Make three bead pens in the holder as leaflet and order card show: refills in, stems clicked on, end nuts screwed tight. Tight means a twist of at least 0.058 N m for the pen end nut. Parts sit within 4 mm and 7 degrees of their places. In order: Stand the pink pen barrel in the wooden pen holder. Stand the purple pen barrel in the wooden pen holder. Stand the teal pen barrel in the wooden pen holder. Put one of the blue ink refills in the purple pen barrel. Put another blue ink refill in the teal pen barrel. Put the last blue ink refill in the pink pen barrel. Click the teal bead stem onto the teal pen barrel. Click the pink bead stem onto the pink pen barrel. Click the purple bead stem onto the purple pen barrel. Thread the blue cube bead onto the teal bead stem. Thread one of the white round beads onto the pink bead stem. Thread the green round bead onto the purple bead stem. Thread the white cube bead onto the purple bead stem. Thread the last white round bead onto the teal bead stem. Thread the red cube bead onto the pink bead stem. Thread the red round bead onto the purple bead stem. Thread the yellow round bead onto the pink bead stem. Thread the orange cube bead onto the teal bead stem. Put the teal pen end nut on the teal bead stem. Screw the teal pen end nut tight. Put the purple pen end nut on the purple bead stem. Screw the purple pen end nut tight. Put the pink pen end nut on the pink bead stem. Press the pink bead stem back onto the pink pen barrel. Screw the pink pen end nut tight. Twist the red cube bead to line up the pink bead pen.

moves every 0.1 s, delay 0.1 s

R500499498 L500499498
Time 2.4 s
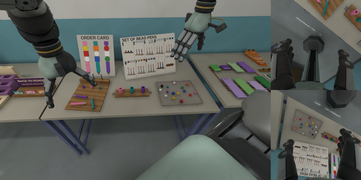C546 R557562368500600500416500445126t500425645i523574647m500574647r477574647e590485299 L445575321500600500584500555126t500576645i523426647m500426647r477426647e415491251 E467545

Li500498499r500498499
Li500490495r500490495
Li500486493r500486493
Li500481489r500481489
Li500485491r500485491
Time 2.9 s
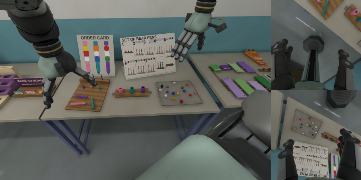C546 R558562368499600500416500445126t500425645i523574647m500574647r477574647e590485299 L445575321500600499584500555126t500576645i523415641m500426647r477415641e415491251 E467545

Li500488492r500488492
Li500491493r500491493
hold
hold
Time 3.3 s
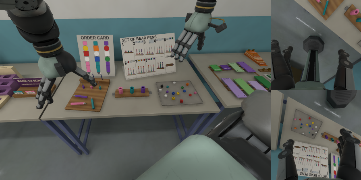C546 R558562368499600500416500445126t500425645i523574647m500574647r477574647e590485299 L445575321500600499584500555126t500576645i523400631m500426647r477400631e415491251 E467545

Lt500496500m500504500
L499498499t500493500m500507500
Lt500490500m500510500
L500498498t500490500m500510500
Lt500491500m500510500
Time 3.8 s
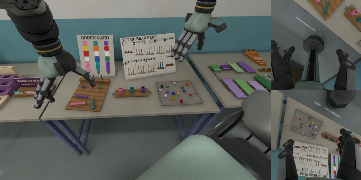C546 R558562368499600500416500445126t500425645i523574647m500574647r477574647e590485299 L445575321500600499584500555117t500569645i523398629m500434647r477398629e415491251 E467545

Lt500492500m500510500
Lt500494500m500511500
Lt500494499m500511499
Lt500493499m500511497
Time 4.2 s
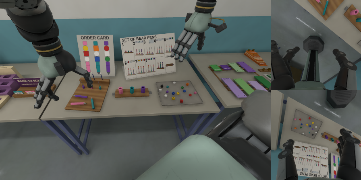C546 R558562368499600500416500445126t500425645i523574647m500574647r477574647e590485299 L445575321500600499584500555095t500559646i523398629m500447647r477398629e415491251 E467545

L499499497t500493499m500511493
Lt500492500m500511490
Lt500491499m500510487
Lt500491495m500510490
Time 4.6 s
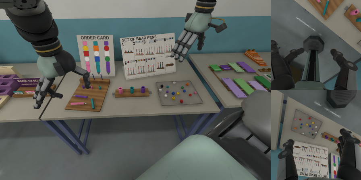C546 R558562368499600500416500445126t500425645i523574647m500574647r477574647e590485299 L445575321500600499584500555072t500552645i523398629m500462640r477398629e415491251 E467545

Lt500491492m500509495
Lt500491489m500510498
Lt500491488m500505500
Lt500490491m500505500
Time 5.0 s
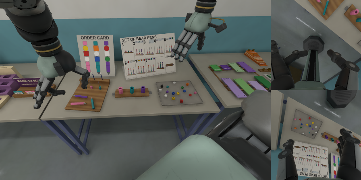C546 R558562368499600500416500445126t500425645i523574647m500574647r477574647e590485299 L445575321500600499584500555048t500539638i523398629m500474631r477398629e415491251 E467545

Lt500492495m500504500
R499497499 L500498498t500493499
R499492499e499494502 L500493498t500494500e501494501
R500486498e500487502 L500486498t500493501e500487502
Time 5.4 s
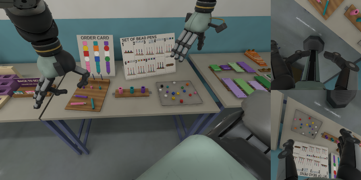C546 R557562368499600500416500445126t500425645i523574647m500574647r477574647e589485299 L445574321500600499584500555032t500529628i523398629m500479630r477398629e415491251 E467545

R500481498e500481502 L500481498t500497500m500503499e500482502
R500477498e498479501 L500478498t500501500m500500501e501480501
R500472498e495477500 L499473498t500498500m500499500e504478500
R499475498e496479501 L499475498t500498499i500501501m500503499r500501501e503479500
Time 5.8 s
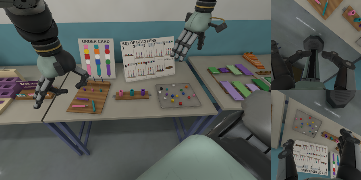C546 R558561368499600500416500445126t500425645i523574647m500574647r477574647e589485298 L445574321500600500584500555025t500524629i523398629m500481630r477398629e415491251 E467545

R499478498e498480502 L500479499t500497500i500499500m500499500r500499500e502480501
R500479499e499480502 L500480499e501481502
R500479499e499480502 L500478499e501481502
R500480498e499480502 L500479498e500481502
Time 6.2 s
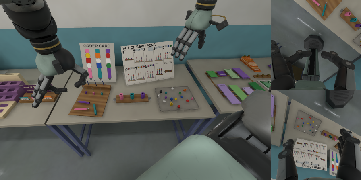C546 R558560368500600500416500445126t500425645i523574647m500574647r477574647e589483298 L445573321500600499584500555023t500523629i523397629m500481630r477397629e416489250 E467545

R500479498e499480502 L500480498e501480501
R499478498e499480502 L499479498e501480501
R499478498e498480502 L499479498e501480501
R500479498e498480502 L500479498e501481502
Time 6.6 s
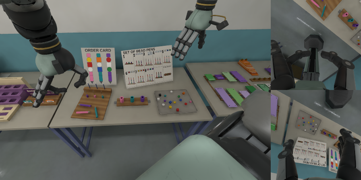C546 R558560368499600500416500445126t500425645i523574647m500574647r477574647e589483298 L445573321500600499584500555024t500522629i523398630m500480631r477398630e416489250 E467545

R500480498e499480502 L500480498e501481502
R500480498e499480502 L500480498e501481502
R500479498e499480502 L500479498e501481502
R499478498e498480502 L500479498e501480502
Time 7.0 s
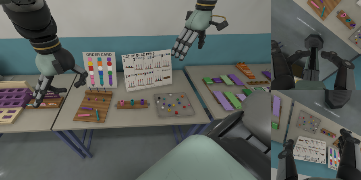C546 R558560368500600500416500445126t500425645i523574647m500574647r477574647e589484298 L445573321500600499584500555024t500522629i523398630m500480631r477398630e416490250 E467545

R499479498e499480503 L499481498e501481502
R500484498e501482504 L499484498e499483503
R500490499e502487504 L500489498e499488503
L500495499
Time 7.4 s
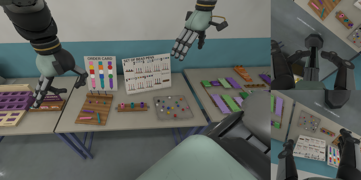C546 R558560368500600500416500445126t500425645i523574647m500574647r477574647e589484298 L445574321500600499584500555024t500522629i523398630m500480631r477398630e415490250 E467545

R500498498
hold
hold
hold
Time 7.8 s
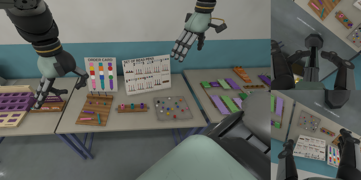C546 R558562368499600500416500445126t500425645i523574647m500574647r477574647e590485298 L445575321500600499584500555024t500522629i523398630m500480631r477398630e415491251 E467545

B501500499
B505499492
B513497480
B523495466
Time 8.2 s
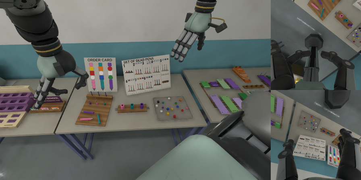C546 R558562368499600500416500445126t500425645i523574647m500574647r477574647e590485299 L445575321500600500584500555024t500522629i523398630m500480631r477398630e415491252 E467545

B532492453
B539490442
B545488433
B547488430
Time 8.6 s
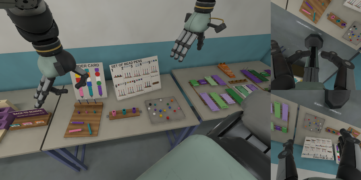C545 R557562369500600500416500445126t500425645i523574647m500574647r477574647e590485301 L445575322500600500584500555024t500522629i523398630m500480631r477398630e415491257 E467545

B548487428
B547487428
L501498496 B544488434
B540490440
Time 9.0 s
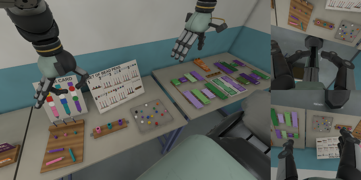C546 R558562368500600500416500445126t500425645i523574647m500574647r477574647e590485298 L445575321500600499584500555024t500522629i523398630m500480631r477398630e416491250 E467545

B533492449
B524494462
B516496477
B507499490
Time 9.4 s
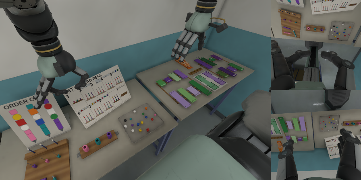C546 R558562367499600500416499445126t500425645i523574647m500574647r477574647e590485296 L445575320500600499584500555024t500522629i523398630m500480631r477398630e415491249 E467545

hold
hold
hold
hold
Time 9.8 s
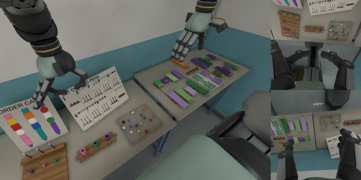C546 R558561367499600500416500445126t500425645i523574647m500574647r477574647e590485298 L445574320500600500584500555024t500522629i523398630m500480631r477398630e414491250 E467545

hold
hold
hold
hold
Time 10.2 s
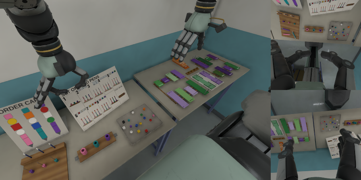C546 R558562368500600500416499445126t500425645i523574647m500574647r477574647e590485298 L445575321500600499584500555024t500522629i523398630m500480631r477398630e415491251 E467545

E502501
E519507
E548518
R500500500 E581530
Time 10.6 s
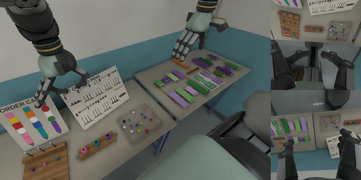C546 R560561367499600500415500447126t500425645i523574647m500574647r477574647e591485297 L446574322500600500585500553024t500522629i523398630m500480631r477398630e415491253 E468546

L500500499 E604539
E609541
E593535
E560523
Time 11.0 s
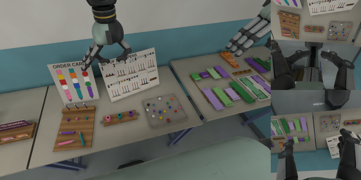C554 R608559336499600500402500483126t500425645i523574647m500574647r477574647e610482259 L486572337500600499599500517024t500522629i523398630m500480631r477398630e431488285 E490554

hold
hold
hold
hold
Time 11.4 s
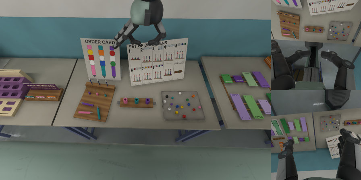C559 R628557313500600500400500503126t500425645i523574647m500574647r477574647e614480238 L508570339500600499600500497024t500522629i523398630m500480631r477398630e443487299 E502559

hold
hold
L490508497500497499500
L480519495500493498500
L470530493499488495500
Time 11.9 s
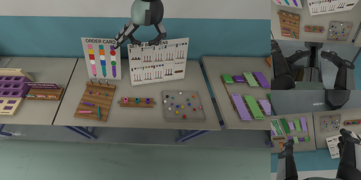C559 R628557312499600500400499504126t500425645i523574647m500574647r477574647e613480237 L507572339500600499600500498024t500522629i523398630m500480631r477398630e441487301 E502559

L463538492498483492500
L459543491497479490500
L458544489496477488500
R499499498 L458544489495476487500e432543496
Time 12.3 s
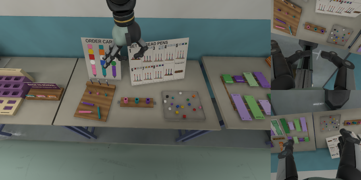C559 R628557312499600500400499504126t500425645i523574647m500574647r477574647e613480237 L495585337509600499598492518024t500522629i523398630m500480631r477398630e418499306 E502559

L459544489494477488500e437542488
L459544489494477490500e443542483
L460544490493478492500e449540479
L459544491493479494500
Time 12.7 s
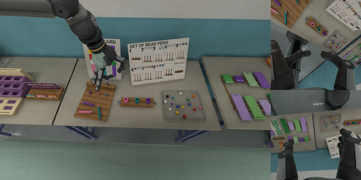C559 R628557312499600500400499504126t500425645i523574647m500574647r477574647e614481237 L476607332529596498580477556024t500522629i523398630m500480631r477398630e390518301 E502559

L459543491494481496500
L459543491494482499500
L459543491494483502500
L459542492494484504500
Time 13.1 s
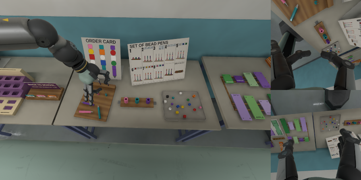C559 R628557312500600500400500504126t500425645i523574647m500574647r477574647e614481237 L458626328536593498558480579024t500522629i523398630m500480631r477398630e374533291 E502559

L459542492495485506500
L459542492496485508500
L459541493497486510500e493518493
L459541493498487511500e495523494
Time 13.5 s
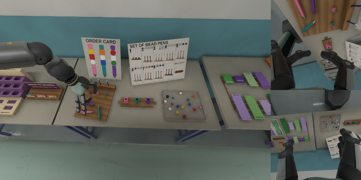C559 R628557312500600500400500504126t500425645i523574647m500574647r477574647e614481237 L442643325530595497541490591024t500522629i523398630m500480631r477398630e368542284 E502559

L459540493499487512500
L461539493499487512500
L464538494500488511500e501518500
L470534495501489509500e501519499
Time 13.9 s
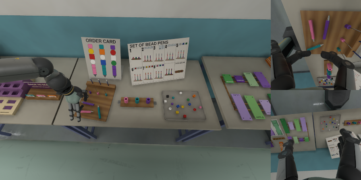C559 R628557312500600500400500504126t500425645i523574647m500574647r477574647e614480238 L422663321512599499520499598024t500522629i523398630m500480631r477398630e367550282 E502559

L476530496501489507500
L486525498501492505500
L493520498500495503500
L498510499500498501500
